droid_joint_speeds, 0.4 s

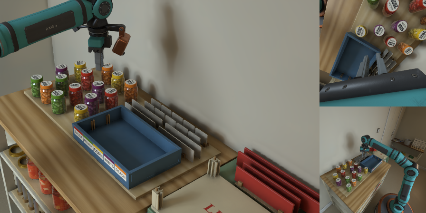R joints -22 9 75 0 96 49, 689 251 256, 0 0 -100, 46 89 0, 20. Camera 371 -1114 946, 32 79 -53, 93 -36 3

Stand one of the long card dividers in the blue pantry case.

[0.25, 0.29, -0.31, 0.02, 0.02, 0.48, 0.82]
